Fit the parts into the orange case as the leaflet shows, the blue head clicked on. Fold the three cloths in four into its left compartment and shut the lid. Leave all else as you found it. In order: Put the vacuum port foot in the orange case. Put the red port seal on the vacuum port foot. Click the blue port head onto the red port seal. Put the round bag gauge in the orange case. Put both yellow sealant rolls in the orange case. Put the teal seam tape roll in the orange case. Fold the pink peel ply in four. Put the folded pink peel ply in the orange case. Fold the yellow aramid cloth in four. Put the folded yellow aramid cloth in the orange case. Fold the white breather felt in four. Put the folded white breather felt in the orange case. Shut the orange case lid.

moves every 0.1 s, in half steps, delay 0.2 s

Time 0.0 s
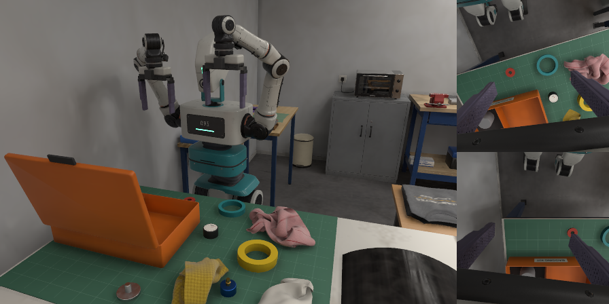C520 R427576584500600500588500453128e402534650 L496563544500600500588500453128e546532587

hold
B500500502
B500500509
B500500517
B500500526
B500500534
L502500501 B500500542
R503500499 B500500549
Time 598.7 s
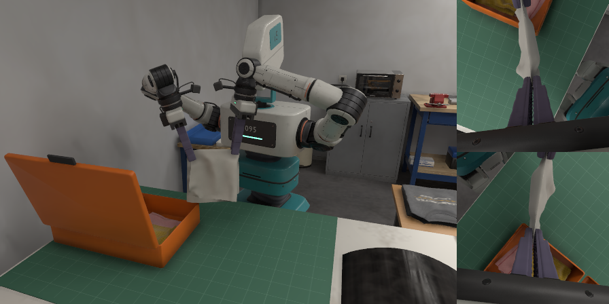C520 R470595497527596506520500402004e431548563 L503593503483598497480500598004e578548471

hold
hold
hold
hold
R487500495498504499500 L488500492498504499500
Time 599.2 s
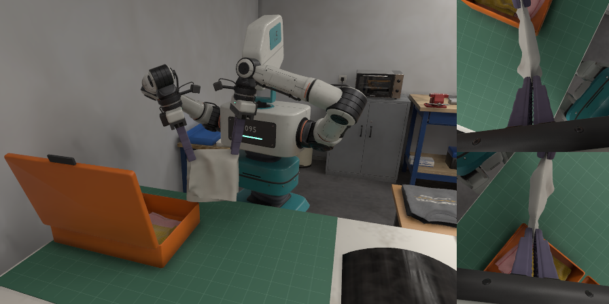C520 R470595497527596506520500402004e431548563 L503593503483598497480500598004e578548471

R472498490498508499500 L472498482498508499500
R457500485496510501500 L459500473496510501500
R447500481494514500500 L451500466494512500500
R443498480494516500500 L447498464494514500500
R443498480494514500500 L445498464494516500500
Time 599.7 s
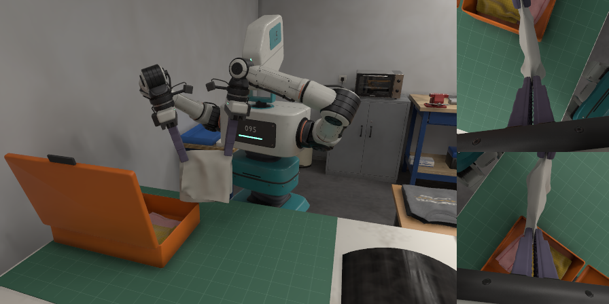C520 R463595494528596501514497401004e429549564 L497593498483598495486502599004e574549471

R446500479494514500500 L447500462494516500500
R446500479493516502500 L448500461493514502500
R446500479493516502500 L448500461491514501500
R448500480494514500500 L447500462491514501500
R448500480494514500500 L446498462493514502500
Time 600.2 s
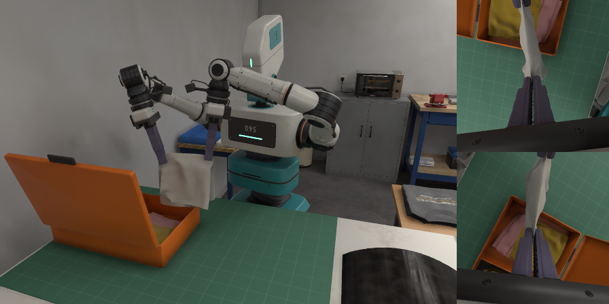C520 R448595489527596492499491400004e426552566 L482592488482598492501508600004e563551473

R449500478493516502500 L446498462493514502500
R447500477493516502500e500500500 L444500461493516502500
R443500480493514502500 L440502460491516501500
R443500480492514504500 L439502457490514503500
R443504480492516504500 L439502457492514504500
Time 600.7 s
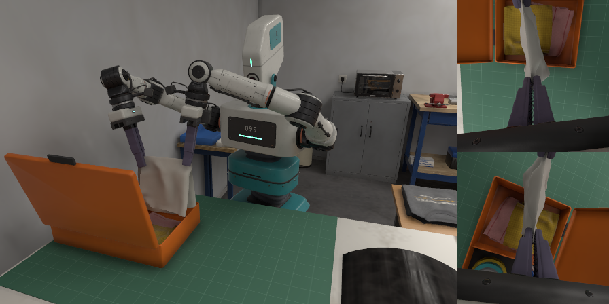C520 R433595483525595482485486402004e425553566 L467592477481598489515514598004e551552477

R448504480493516502500 L442504459492516504500
R453504477493516502500 L446504460490516503500
R462506474490514503500 L456506461490514503500
R469512474492512504500 L466510465492512504500
R476528472495508502500 L475526468492508504500
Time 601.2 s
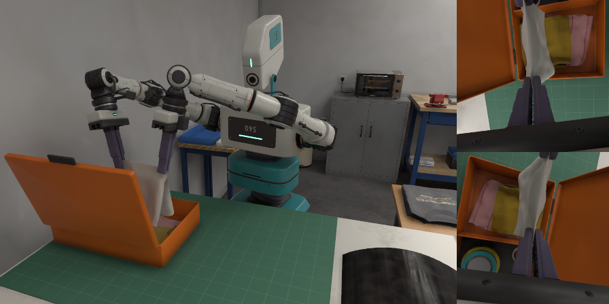C520 R419596477520594472472479407004e425555565 L451594466478596485529521593004e537555485

R484544473 L482544473495502502500
R490546480497500501500 L486544478
R494534487 L491534488
R495518496 L497518497497500501500
hold
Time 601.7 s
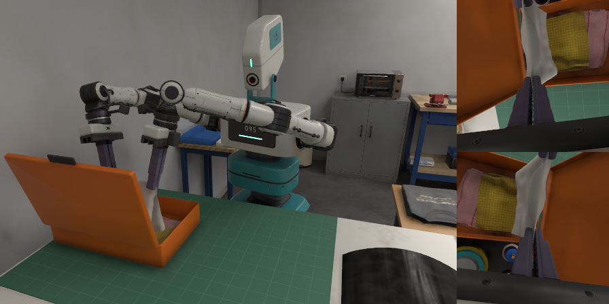C520 R414605470518593468468475409004e424560562 L446603459476595483532525591004e532560486

R500500500
hold
hold
hold
hold
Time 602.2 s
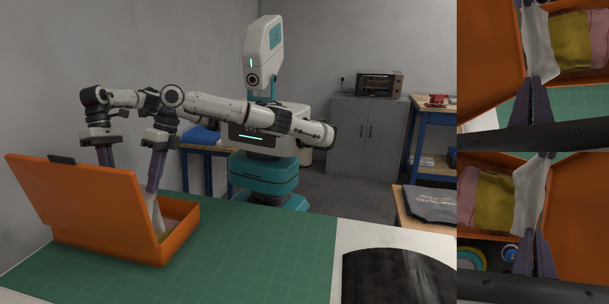C520 R414607470517593468468474409004e423561562 L445604459475595482532526591004e533561484

hold
hold
hold
hold
hold
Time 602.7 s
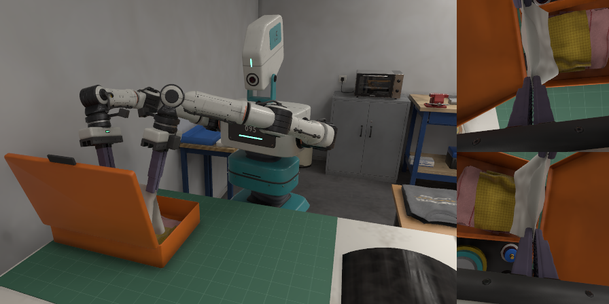C520 R414607470517593468468474409004e423561562 L445604459475595482532526591004e533561484

hold
hold
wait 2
R500512500498500499500 L503512499
R500524500 L502524501
R500532500498502499500 L500532500497500501500
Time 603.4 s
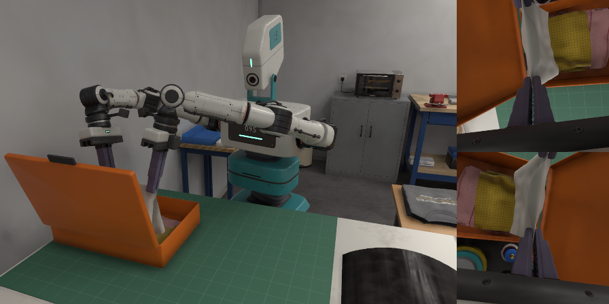C520 R414607470517593468468474409004e423561562 L445604459475595482532526591004e533561484

R501536503497502501500 L499536502
R504532512497500501500e481504529 L504534512
R507526522e480502540 L508526524497500501500
R510522533496500499500e475500548 L512522532
R515522537496500501500e475500553 L515524537498500499500
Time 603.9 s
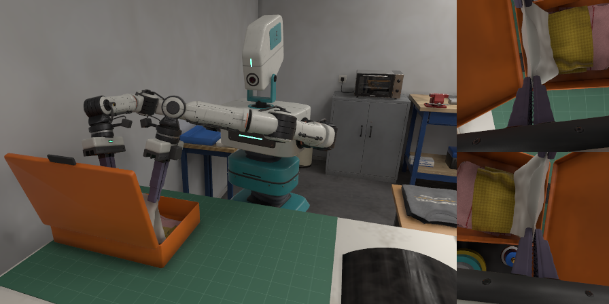C520 R414615471517592466468472410004e419564567 L446612460474595481532527591004e536565480

R513524536 L513526536498500499500
R512526532497500501500 L510526531497500501500
R511528529 L511528529497500501500
R509528529497500501500 L511530529497500501500
R509530529496500501500 L510532527e508500494
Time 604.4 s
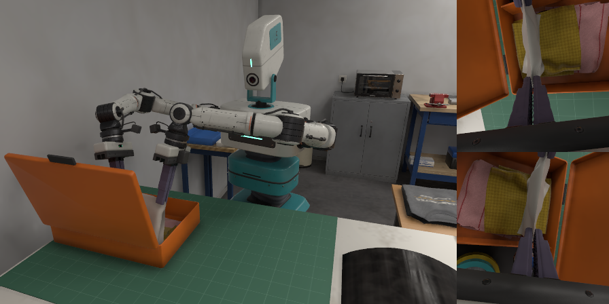C520 R417622480516591463468469411004e413564580 L449619469473594477532531590004e541565476

R509530529 L510532527498502499500
R510530527498500499500 L510530527496500499500
R510530525 L510532527497500501500
R510532527497500501500 L508532526497500501500
R508532526 L510532525
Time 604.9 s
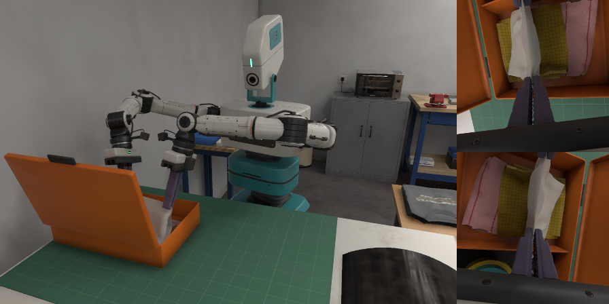C520 R420630488515590460468466412004e409568590 L452628476473593475531533589004e543566474

R508530526498498499500 L508532526498500499500
R508530524498498499500 L508534524497500501500
R508532524 L510534525
R510532527 L510532525
R510530527499502502500 L508532526498500499500
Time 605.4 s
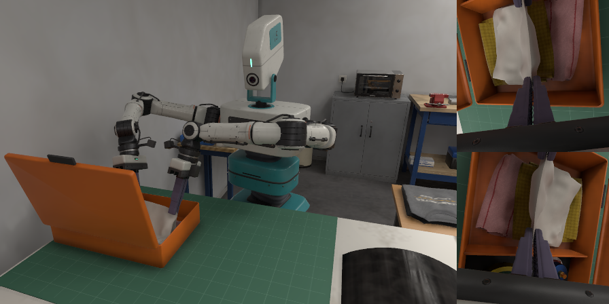C520 R423638495515589458469464412004e407572598 L454637484472592472531536588004e543568474

R508528524497500501500 L508532526
R506522519 L508526520
R504516514 L506518513
R504508508
L501502503
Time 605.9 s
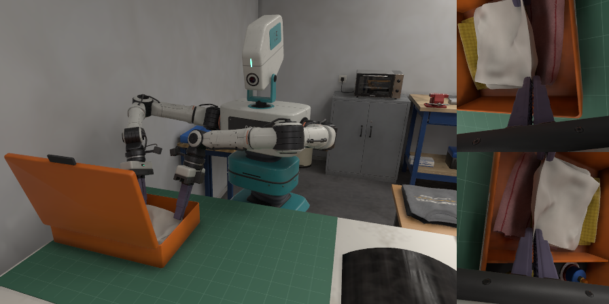C520 R425646501514589457469463413004e406575604 L457645490472592471531537588004e541571474

R500500500
hold
hold
R500502500500498500500 L501502504499496502500
R499504502500494500500 L503504510499494502500
R499506504499490502500 L504506512498492499500
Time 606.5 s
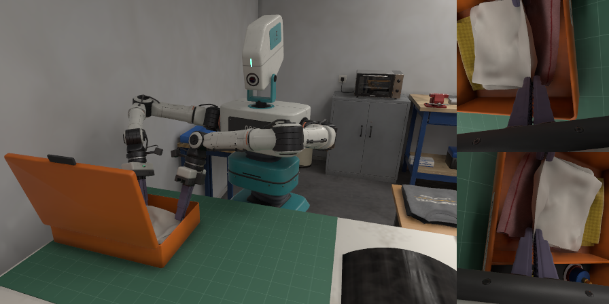C520 R425647502514589457469463413004e406576605 L457646491472592472531537588004e541571474

R499506504499492502500 L502506511498492499500
R499502502500496500500 L502504507
hold
hold
hold
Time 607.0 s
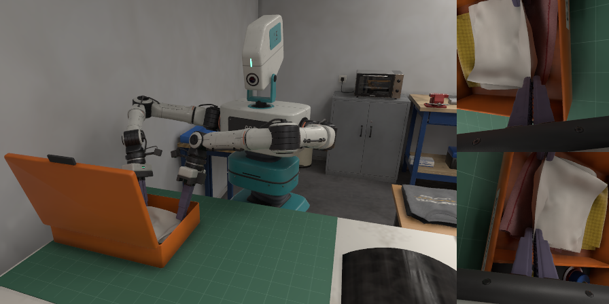C520 R425649503516589458474462411004e406577605 L458648494473591469526538589004e539571476

R500500500500500500514 L500500500500500500514
hold
hold
hold
hold
hold
